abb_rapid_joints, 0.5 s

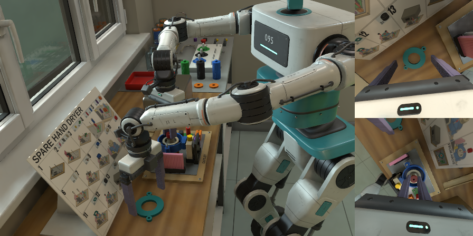R joints 87 21 -89 90 -93 90 -137, 473 -59 115, 1 0 -100, 44 -90 0, 24. L joints 87 12 -105 47 99 -77 -19, 607 140 39, -1 0 -100, -80 -59 0, 118. Torso joints 313. Base. Camera 712 955 764, -22 -84 -50, -95 30 -8
T_ROB_R: MoveAbsJ [87.3,20.8,-88.9,90.0,-92.7,89.9,-137.2], vmax, fine, tool0;
T_ROB_R: g_MoveTo 23.7;
T_ROB_L: MoveAbsJ [87.0,12.3,-105.3,47.4,98.8,-76.7,-19.1], vmax, fine, tool0;
T_ROB_L: g_MoveTo 118.3;
Set_torso [312.6];
Set_base [0.0,0.0,0.0];

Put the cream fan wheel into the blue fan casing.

T_ROB_R: MoveAbsJ [86.8,20.7,-89.2,89.9,-93.5,89.6,-128.1], vmax, fine, tool0;
T_ROB_R: g_MoveTo 15.3;
T_ROB_L: MoveAbsJ [87.0,12.2,-105.3,47.2,98.9,-76.7,-19.2], vmax, fine, tool0;
